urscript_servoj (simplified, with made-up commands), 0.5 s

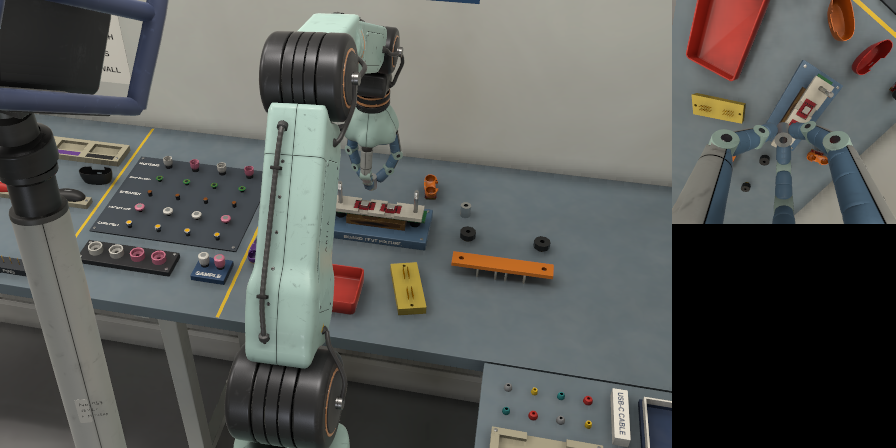R joints 21 22 87 5 61 -3, 484 -180 151, 0 0 -100, 94 -33 0, 16, tips 0 -17 146, 13 7 147, -14 8 146. Torso joints 192. Base. Camera -628 -8 1002, 76 -7 -65, -11 -99 -2
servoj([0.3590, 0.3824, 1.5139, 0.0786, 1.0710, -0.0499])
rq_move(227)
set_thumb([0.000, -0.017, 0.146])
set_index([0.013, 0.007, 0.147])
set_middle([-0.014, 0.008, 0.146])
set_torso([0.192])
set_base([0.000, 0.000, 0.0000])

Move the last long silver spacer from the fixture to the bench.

servoj([0.5937, 0.3191, 1.7770, 0.1311, 0.9012, -0.3183])
rq_move(255)
set_thumb([0.000, -0.012, 0.144])
set_index([0.006, 0.004, 0.143])
set_middle([-0.007, 0.005, 0.143])
